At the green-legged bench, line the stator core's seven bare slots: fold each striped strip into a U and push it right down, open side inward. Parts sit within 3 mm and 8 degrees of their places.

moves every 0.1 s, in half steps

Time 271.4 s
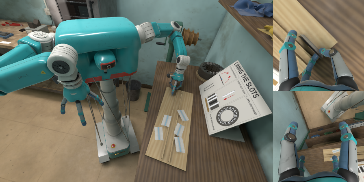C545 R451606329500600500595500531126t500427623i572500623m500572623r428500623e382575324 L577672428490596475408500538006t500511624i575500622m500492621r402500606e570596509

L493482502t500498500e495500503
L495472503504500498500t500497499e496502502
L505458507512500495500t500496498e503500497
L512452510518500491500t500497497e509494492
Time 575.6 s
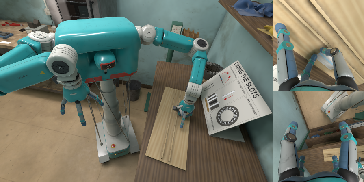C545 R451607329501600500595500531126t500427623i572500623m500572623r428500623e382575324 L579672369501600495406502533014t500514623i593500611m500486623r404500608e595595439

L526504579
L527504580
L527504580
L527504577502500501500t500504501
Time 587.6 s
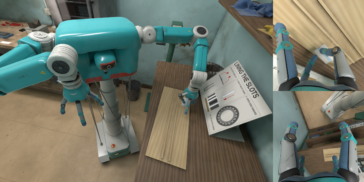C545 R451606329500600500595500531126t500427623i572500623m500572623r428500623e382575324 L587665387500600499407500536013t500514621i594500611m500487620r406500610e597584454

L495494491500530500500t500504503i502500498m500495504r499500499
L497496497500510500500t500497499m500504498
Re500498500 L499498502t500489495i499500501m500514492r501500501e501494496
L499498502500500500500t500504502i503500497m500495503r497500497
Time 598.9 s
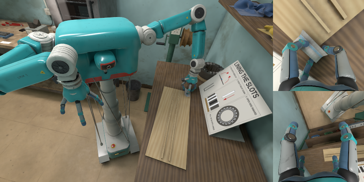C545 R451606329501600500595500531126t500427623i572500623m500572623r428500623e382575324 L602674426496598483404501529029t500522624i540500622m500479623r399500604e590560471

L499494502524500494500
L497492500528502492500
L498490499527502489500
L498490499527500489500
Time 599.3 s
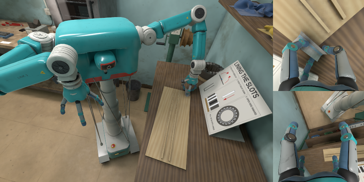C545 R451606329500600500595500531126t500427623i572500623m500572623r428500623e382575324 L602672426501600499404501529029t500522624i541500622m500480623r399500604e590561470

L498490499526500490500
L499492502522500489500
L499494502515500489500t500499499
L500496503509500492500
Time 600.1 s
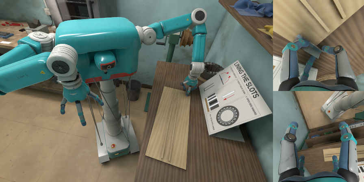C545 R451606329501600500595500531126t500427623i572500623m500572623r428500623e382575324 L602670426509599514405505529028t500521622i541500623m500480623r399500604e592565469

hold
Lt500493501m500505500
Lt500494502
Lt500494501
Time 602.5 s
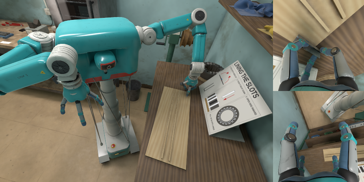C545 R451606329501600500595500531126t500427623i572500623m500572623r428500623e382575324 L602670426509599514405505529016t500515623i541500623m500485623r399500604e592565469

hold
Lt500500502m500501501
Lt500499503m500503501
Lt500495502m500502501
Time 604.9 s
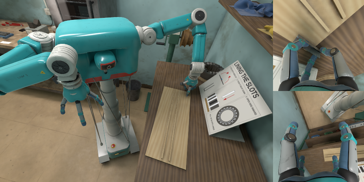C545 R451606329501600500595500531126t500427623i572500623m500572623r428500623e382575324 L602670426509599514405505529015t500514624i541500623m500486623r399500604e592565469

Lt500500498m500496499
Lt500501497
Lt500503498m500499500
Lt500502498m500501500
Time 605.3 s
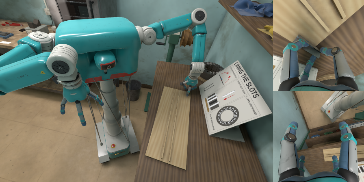C545 R451606329501600500595500531126t500427623i572500623m500572623r428500623e382575324 L602670426509599514405505529019t500515622i541500623m500482623r399500604e592565469

Lt500501500m500503501
Lt500499501m500503500
hold
Lm500503499
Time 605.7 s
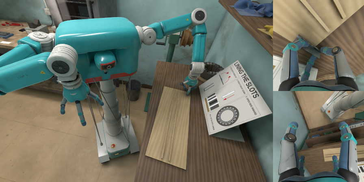C545 R451606329501600500595500531126t500427623i572500623m500572623r428500623e382575324 L602670426509599514405505529019t500516623i541500623m500484624r399500604e592565469

Lm500504499
Lt500498501m500505499
Lt500497501
Lt500497501m500503499
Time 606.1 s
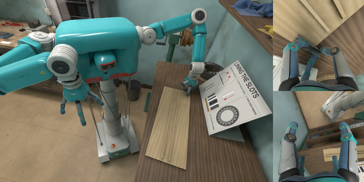C545 R451606329501600500595500531126t500427623i572500623m500572623r428500623e382575324 L602670426509599514405505529015t500515624i541500623m500487623r399500604e592565469

Lt500497500m500501499
Lt500498499m500499499
Lt500500498m500497500
Lt500503498m500496500
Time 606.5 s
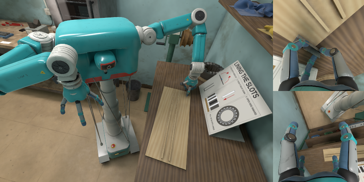C545 R451606329501600500595500531126t500427623i572500623m500572623r428500623e382575324 L602670426509599514405505529015t500513623i541500623m500485623r399500604e592565469

hold
Lt500501500m500502500
Lt500499501
Lm500502500
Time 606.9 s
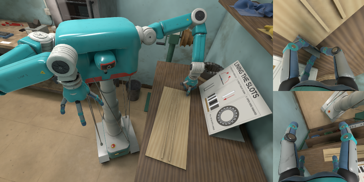C545 R451606329501600500595500531126t500427623i572500623m500572623r428500623e382575324 L602670426509599514405505529020t500516623i541500623m500483623r399500604e592565469

Lm500503499
Lt500499500m500503499
Lt500498499m500504499
hold
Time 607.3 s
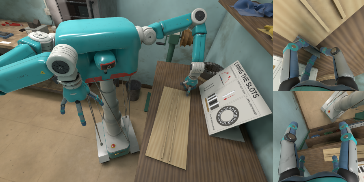C545 R451606329501600500595500531126t500427623i572500623m500572623r428500623e382575324 L602670426509599514405505529017t500515624i541500623m500485623r399500604e592565469

hold
hold
Lm500500499
L500500503500500500500m500499500
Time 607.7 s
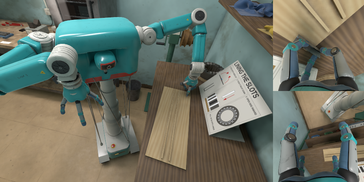C545 R451606329501600500595500531126t500427623i572500623m500572623r428500623e382575324 L602670426509599514405505529015t500514623i541500623m500486623r399500604e592565469

L500500503497500500500t500500499m500498500
L500500503496500502500
L502498504493500502500t500501500
L500496503490500502500t500501501m500501500
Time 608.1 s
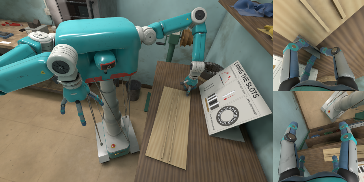C545 R451606329500600500595500531126t500427623i572500623m500572623r428500623e382575324 L602671426508599511405504530017t500515622i541500623m500484623r399500604e591563469

L498496499490500502500t500500502
L496496492490500502500
L494496485490500502500t500499500
L494498479493500502500t500499499
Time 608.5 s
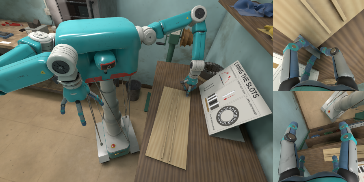C545 R451606329500600500595500531126t500427623i572500623m500572623r428500623e382575324 L602670425506600504405505529018t500516624i541500623m500484623r399500604e591562469

L492498475496500502500t500499498
L492498478t500499497m500502499
L496498486497500500500t500499497
Lm500503499
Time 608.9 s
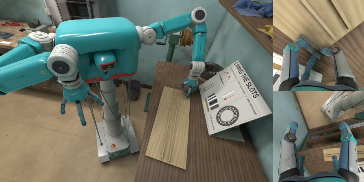C545 R451606329500600500595500531126t500427623i572500623m500572623r428500623e382575324 L600670420505600501404504529016t500515622i541500623m500485623r399500604e591564469

Lt500500501
Lt500500503m500502500
Lt500497503m500501501
Li503500500m500499501
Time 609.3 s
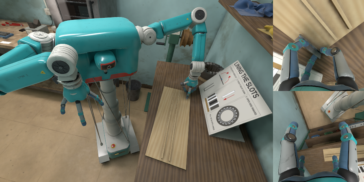C545 R451606329500600500595500531126t500427623i572500623m500572623r428500623e382575324 L600670420505600500404505529015t500515624i541500623m500486623r399500604e591564469

Lt500498501i511500500m500498501
Lt500501500m500497500
Lt500503499i511500500m500499500
Lt500506499i511500499m500500499
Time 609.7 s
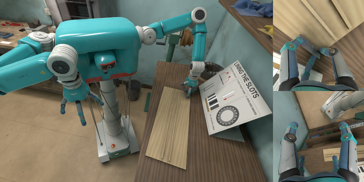C545 R451606329500600500595500531126t500427623i572500623m500572623r428500623e382575324 L600670420505600500404505529017t500514624i552500624m500484624r399500604e591564469

Lt500502498i511500498m500501499
Lt500499499i511500498
Li511500497
Lt500498500i511500497
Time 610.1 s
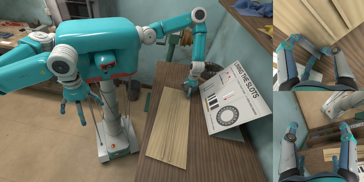C545 R451606329500600500595500531126t500427623i572500623m500572623r428500623e382575324 L600670420505600500404505529019t500516623i565500622m500484623r399500604e591564469

Lt500497500i511500497m500501500
Lt500497500i511500496
Lt500497500i510500496m500502500
Li510500495
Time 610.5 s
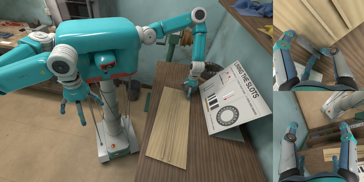C545 R451606329500600500595500531126t500427623i572500623m500572623r428500623e382575324 L600670420505600500404505529016t500513623i577500618m500484623r399500604e591564469

Lt500500501i508500496m500503499
Lt500502500i506500497
Li501500500m500504499
Lt500497498i501500500m500505500
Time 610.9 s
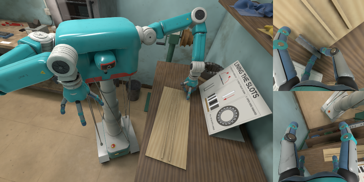C545 R451606329500600500595500531126t500427623i572500623m500572623r428500623e382575324 L600670420505600500404505529015t500514624i585500614m500486623r399500604e591564469

Lt500496499i503500498
Lt500493499i504500498m500505500
Lt500494499i504500498m500505499
Lt500495500
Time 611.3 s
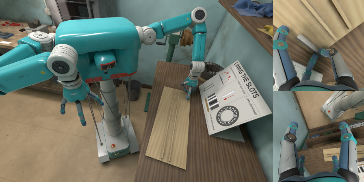C545 R451606329500600500595500531126t500427623i572500623m500572623r428500623e382575324 L600670420505600500404505529006t500510623i587500613m500490624r399500604e591564469

Lt500498500i503500498
Lt500503501i503500498m500500499
Lt500507501m500498500
Lt500507500i503500498m500495500
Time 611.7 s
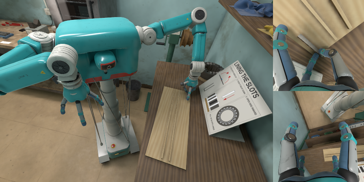C545 R451606329500600500595500531126t500427623i572500623m500572623r428500623e382575324 L600670420505600500404505529004t500510623i590500612m500492623r399500604e591564469

Lt500506499i503500498m500497500
Lt500500499i503500498m500499500
Lt500497500i503500498m500501500
Li503500498
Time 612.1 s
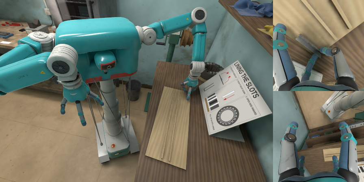C545 R451606329500600500595500531126t500427623i572500623m500572623r428500623e382575324 L600670420505600500404505529012t500514623i592500610m500489623r399500604e591564469

Lt500497500i503500498
Lt500496500i503500498
Lt500495499i503500498
Li503500498
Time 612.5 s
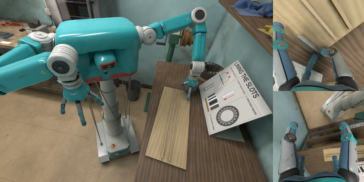C545 R451606329500600500595500531126t500427623i572500623m500572623r428500623e382575324 L600670420505600500404505529007t500510623i596500608m500489623r399500604e591564469

Lt500498499
Lt500501500m500502500
Lt500504500
Lt500507500m500503500
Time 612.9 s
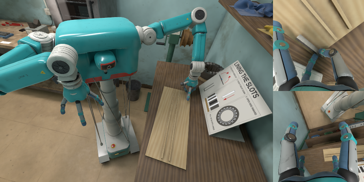C545 R451606329500600500595500531126t500427623i572500623m500572623r428500623e382575324 L600670420505600500404505529007t500510623i598500606m500490623r399500604e591564469

Lt500506500m500501500
Lt500501500m500499500
Lt500497501m500499500
Lt500496500
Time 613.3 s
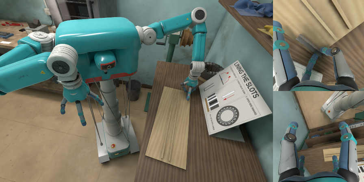C545 R451606329500600500595500531126t500427623i572500623m500572623r428500623e382575324 L600670420505600500404505529011t500514623i598500606m500490623r399500604e591564469

Lt500496500
Lt500496499
Lt500496499
Lm500500499
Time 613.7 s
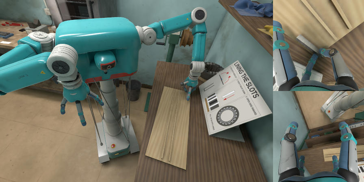C545 R451606329500600500595500531126t500427623i572500623m500572623r428500623e382575324 L600670420505600500404505529007t500510623i598500606m500490624r399500604e591564469

Lt500499499
Lt500502500m500501499
Lm500501499
Lt500502501
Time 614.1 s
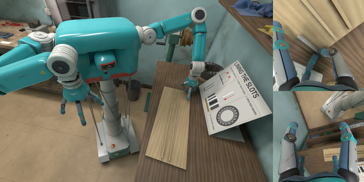C545 R451606329500600500595500531126t500427623i572500623m500572623r428500623e382575324 L600670420505600500404505529008t500511623i598500606m500490623r399500604e591564469

Lt500500501m500501500
Lt500499500m500500501
hold
hold
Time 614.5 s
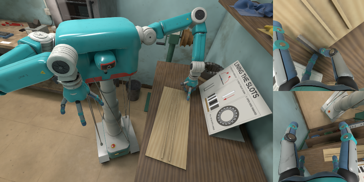C545 R451606329500600500595500531126t500427623i572500623m500572623r428500623e382575324 L600670420505600500404505529008t500511623i598500606m500489623r399500604e591564469

hold
Lt500498499m500501499
Lm500502499
Lt500497500
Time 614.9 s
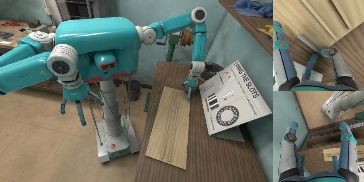C545 R451606329500600500595500531126t500427623i572500623m500572623r428500623e382575324 L600670420505600500404505529007t500510623i598500606m500490623r399500604e591564469

Lm500502499
hold
Lt500501500
Lm500501500
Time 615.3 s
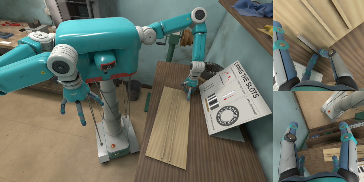C545 R451606329500600500595500531126t500427623i572500623m500572623r428500623e382575324 L600670420505600500404505529005t500509623i598500606m500491623r399500604e591564469

L499496502t500503499
L499492502497500503500t500503499m500499501
L500484503493500505500t500501499m500499500
L506466508493498505500t500499500
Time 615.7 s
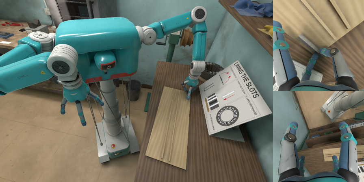C545 R451606329500600500595500531126t500427623i572500623m500572623r428500623e382575324 L600669420504600499404504529008t500512623i598500606m500490623r399500604e591562469

L510450513495498506500
L518442523495500506500
L524440530496500505500t500498501m500501500
L532446537497500503500t500497501m500502500
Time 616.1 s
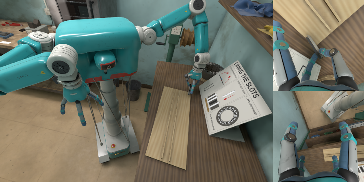C545 R451606329500600500595500531126t500427623i572500623m500572623r428500623e382575324 L603659423500600495404501529008t500511623i598500606m500489623r399500604e585550471

L532458540t500497500
L522476526t500497499m500503499
Lt500498498
L500496503t500500498m500502498
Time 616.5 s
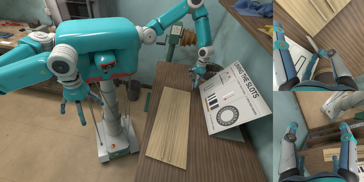C545 R451606329500600500595500531126t500427623i572500623m500572623r428500623e382575324 L608652430499600494404500529004t500508623i598500606m500491623r399500604e582545473

Lt500502498
Lt500504499m500500499
Lt500505500m500498500
Lt500503502m500498501
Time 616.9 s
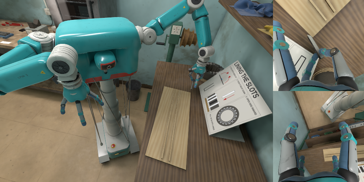C545 R451606329500600500595500531126t500427623i572500623m500572623r428500623e382575324 L608652430499600494404500529008t500512622i598500606m500491622r399500604e582544473

Lt500499502
Lt500497501
hold
Lt500497499m500501500
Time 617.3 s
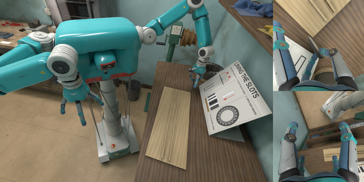C545 R451606329500600500595500531126t500427623i572500623m500572623r428500623e382575324 L608652430499600494404500529009t500511624i598500606m500489623r399500604e582544473

Lt500496499m500502500
Lm500503500
Lt500497499m500504500
Lt500500499m500504499
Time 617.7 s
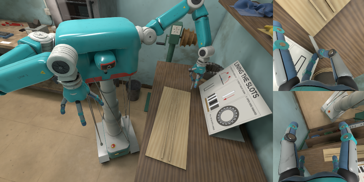C545 R451606329500600500595500531126t500427623i572500623m500572623r428500623e382575324 L608652430499600494404500529004t500508623i598500606m500491624r399500604e582544473

Lt500502499m500503498
Lt500504500m500499499
L502496507500496500500t500505501m500495500
L508486528503480500500m500496500
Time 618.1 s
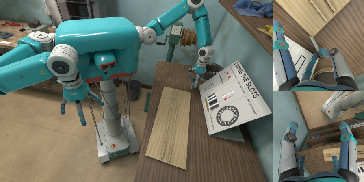C545 R451606329500600500595500531126t500427623i572500623m500572623r428500623e382575324 L608652430499600494404500528008t500512623i598500606m500491623r399500604e582544473

L516478550507462498500t500499501m500499501
L519476565510452498500m500501500
L521478572510446500500t500497500
L524480574510444500500
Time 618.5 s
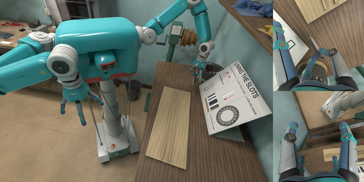C545 R451606329500600500595500531126t500427623i572500623m500572623r428500623e382575324 L612648443500600500400500495009t500511624i598500606m500489623r399500604e577538473

L524482577510444500500
L524484577510446503500t500499499m500502500
L524484577510446503500t500498499
L524486577509446505500m500503499
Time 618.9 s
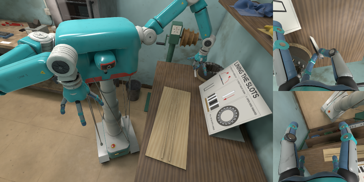C545 R451606329500600500595500531126t500427623i572500623m500572623r428500623e382575324 L618644459497600507411500455007t500510623i598500606m500490624r399500604e575536474

L524488577509446505500t500498499
L525490576509446505500t500499499m500503498
L524492577508446506500m500502499
L522496573506448505500t500501500m500500499
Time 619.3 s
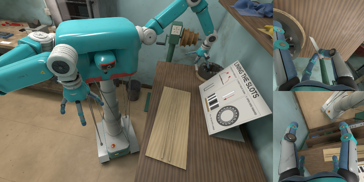C545 R451606329501600500595500531126t500427623i572500623m500572623r428500623e382575324 L623642476489599509436500423004t500509622i598500606m500492622r399500604e577539475

L520502566505452507500t500502501m500498500
L519506555503460505500t500503502
L518508538502472504500t500501501m500499501
L521506515503486503500t500499500
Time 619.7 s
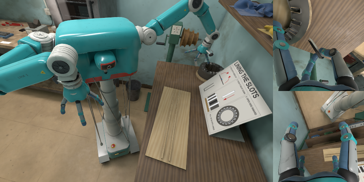C545 R451606329501600500595500531126t500427623i572500623m500572623r428500623e382575324 L627644486483598507460500408008t500511624i598500606m500490623r399500604e581545475

L523502498501496498500
L519494493498500493500
L515490494495500488500
L514488496494500485500
